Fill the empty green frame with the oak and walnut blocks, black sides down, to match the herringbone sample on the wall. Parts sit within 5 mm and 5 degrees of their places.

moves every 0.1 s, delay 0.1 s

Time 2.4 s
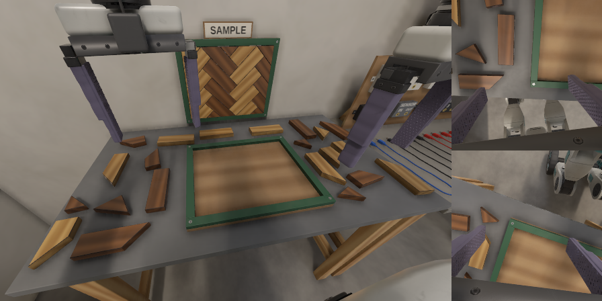C538 R567543305500600500407500463128e623493257 L471539315500600500593500537128e428485255 E479538

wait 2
R502501502500502501500
R505502504500506503500
R509503507500509504500
R512505509500511505500e513521501
R513508512500514507500e516528503
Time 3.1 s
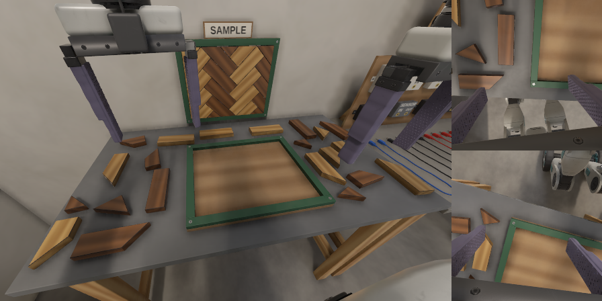C538 R570544307496600501404497471128e625496256 L471539315500600500593500537128e428485255 E479538

R513511514499517508500e515531505
R512515515498518508500e514534508
R510519517496518508500e513538511
R506523519495518508500e509539517
R500525520494517507500e505540522
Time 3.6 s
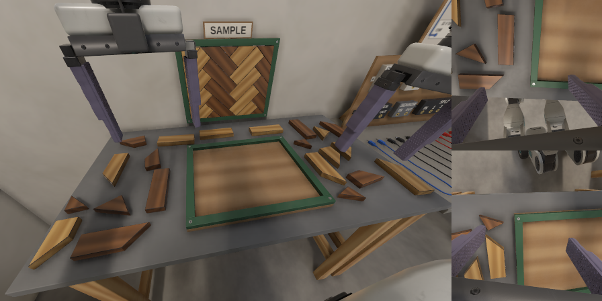C538 R576551315481598501402481502128e633514260 L471539315500600500593500537128e428485256 E479538

R494527521493516505500e500539528
R488527522492515503500e495536534
R482525523492513500500e489531537
R477523523493511498500e484526539
R474520522495510496500e480518538 Le499499500
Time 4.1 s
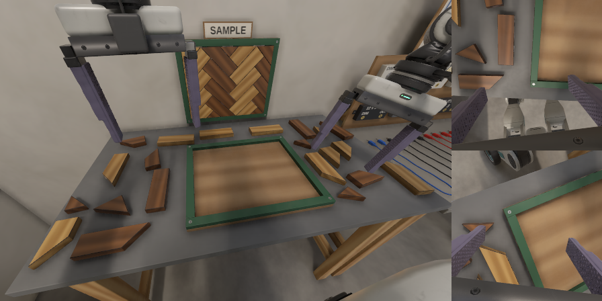C538 R572566327471596494409475534128e631534277 L471539315500600500593500537128e428485255 E479538

R473515521497509493500e478509537 Le500501500
R473510520499508491500e476503536
R475507519500508491500e476499532
R478504517501507491500e477494528
R481500515503506491500e478490523 Le500500500
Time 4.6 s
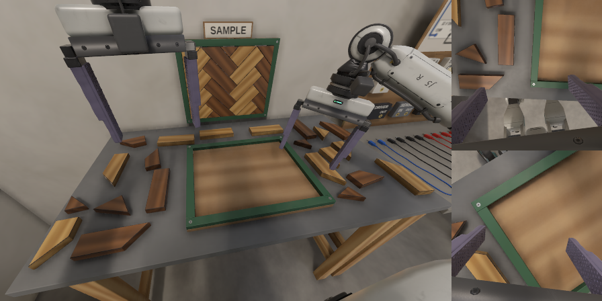C538 R557573338483598492415489551128e618539297 L471539315500600500593500537128e428485255 E479538

R484498513504505491500e480489518
R488498511504504492500e482490515
R491497509503504494500e486492511
R494497506503503496500e492494506
hold
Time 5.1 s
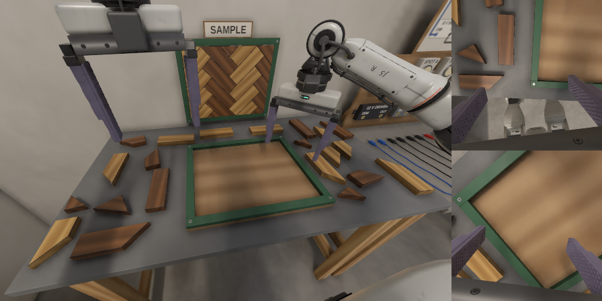C538 R549572345499600499419500559128e607533307 L471539315500600500593500537128e428485255 E479538

R500500501
R500500501
hold
hold
B500500499
B500500494
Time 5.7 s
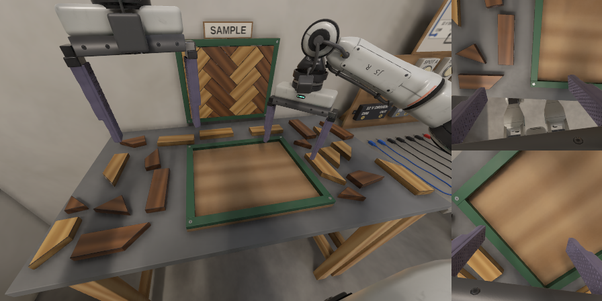C538 R549572346500600500420500560128e607533308 L471539315500600500593500537128e428485256 E479538

B500500485
B500500474
R501500500 L501500500 B500500465
B500500457
R501500499 L501500500 B500500449
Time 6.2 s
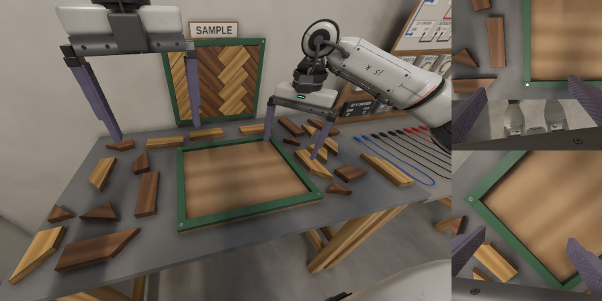C538 R549572346500600500420500560128e607533308 L471539315500600500593500537128e428485255 E479538

B500500442
R501500500 B500500436
R501500500 B500500430
B500500426
L501500500 B500500423
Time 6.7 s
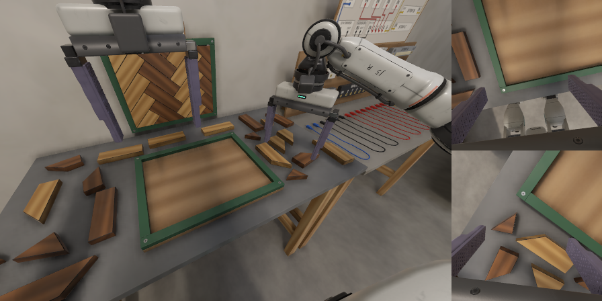C538 R549572346500600500420500560128e607533307 L472539315500600500593500537128e428485256 E479538

B500500421
B500500421
B500500421
B500500423
B500500426
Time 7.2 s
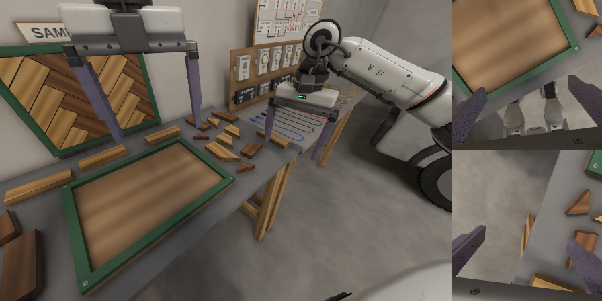C538 R549572346500600500420500560128e607533307 L472539315500600500593500537128e428486256 E479538

B500500430
B500500435
B500500442
B500500449
L499500500 B500500456
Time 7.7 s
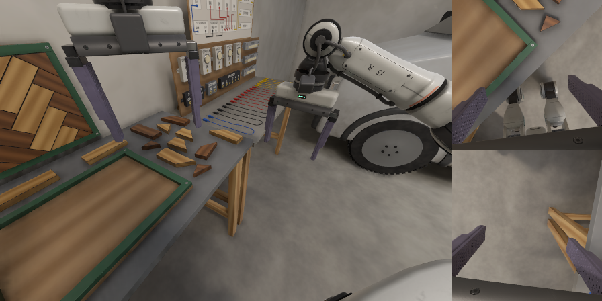C538 R549572346500600500420500560128e609533305 L472539315500600500593500537128e429486257 E479538

R499500500 B500500465
B500500474
L499500500 B500500484
R499500501 B501500492
L499500500 B507500490
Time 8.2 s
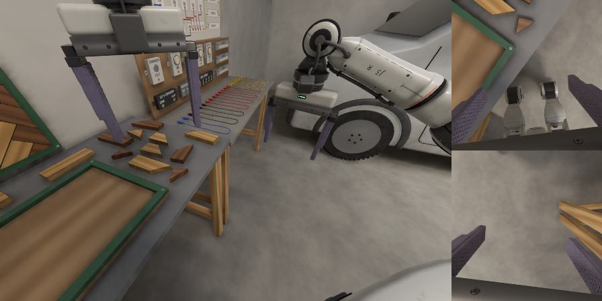C538 R549572346500600500420500560128e607533307 L471539315500600500593500537128e428486256 E479538

L499500500 B521500476
R501501501 B536499459
L501502503 B547497445
B553497439
B553497439
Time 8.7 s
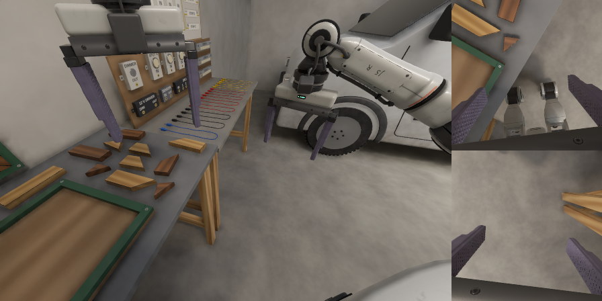C538 R549572346500600500420500560128e608533308 L472539315500600500593500537128e428486260 E479538

R500500499 B546498446
B535498458
B521499475
R500499499 B507500493
R498499499 L499499498 B499500507
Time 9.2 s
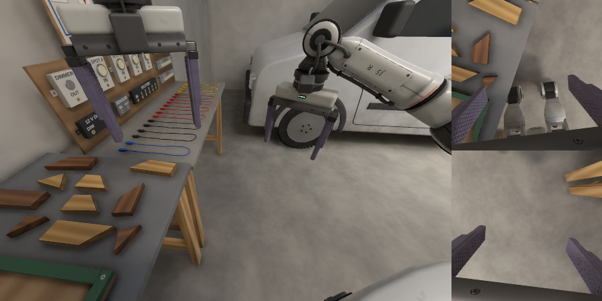C538 R549572345500600500420500560128e607533307 L472539315500600500593500537128e428485255 E479538

B499500516
R500500501 B501500524
L499500501 B503500533
R499500500 L498500500 B504500541
B505500549
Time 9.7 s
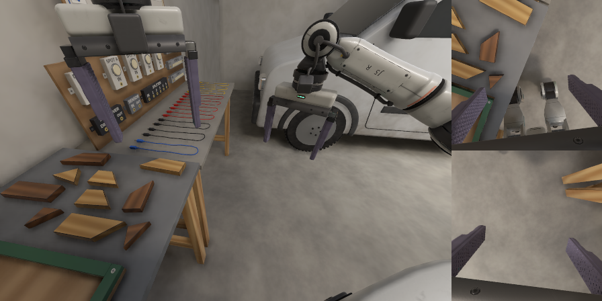C538 R549572346500600500420500560128e607533307 L471539315500600500593500537128e428485255 E479538

R499500500 B505500556
B505501562
R499500500 B505501567
B506500571
B506500575
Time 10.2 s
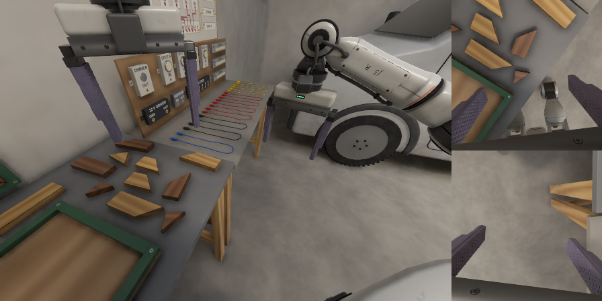C538 R548572346500600500420500560128e606533308 L471539315500600500593500537128e428486255 E479538

L500500500 B506500578
R499499500 B506501580
B506501581
B506501580
B506500578
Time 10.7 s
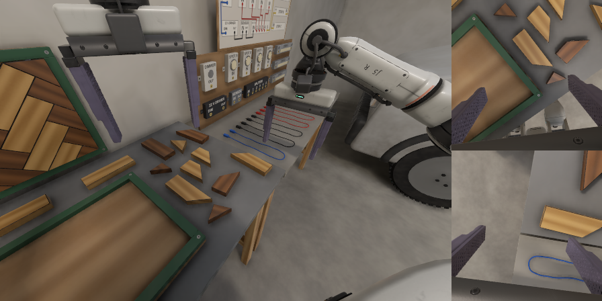C538 R548572346500600500420500560128e606533308 L471539315500600500593500537128e428486255 E479538

B506500576
B506500573
B505500569
B505500563
R501500499 B505501557
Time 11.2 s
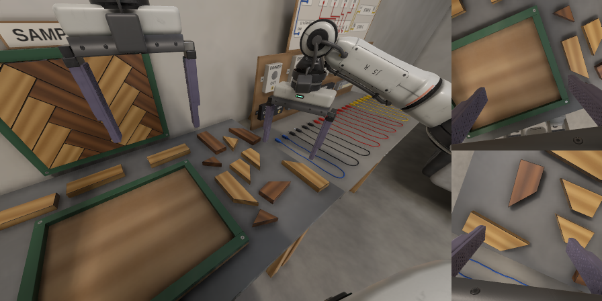C538 R548572346500600500420500560128e604533310 L471539315500600500593500537128e427486254 E479538

B504501550
B503500543
R501500500 B503500535
B502500527
L501500500 B501500518
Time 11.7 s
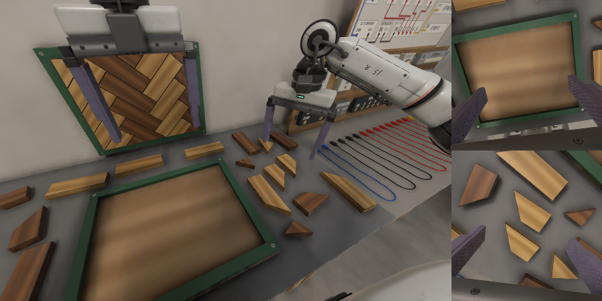C538 R548572346500600500420500560128e606533309 L471539315500600500593500537128e427486255 E479538

R501500499 B501500509
hold
R501500500
L500500501
hold
